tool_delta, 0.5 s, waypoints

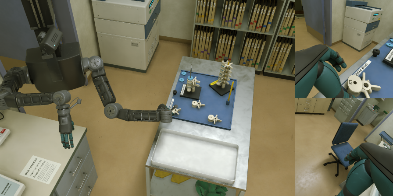R -423 1278 938, 3 100 -2, 9 -3 -100, 96, tips 15 -12 123, 21 106 124, 4 106 125, -13 107 122. L 114 1540 1341, 46 78 42, 68 0 -74, 65, tips 15 -7 125, 24 -86 125, 6 -87 125, -10 -40 66. Base. Camera 1604, -1 72 69, 100 2 0

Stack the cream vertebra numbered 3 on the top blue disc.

R500500500t500500500 L501497545496500505499t500500500i500501500m500501500r500500500
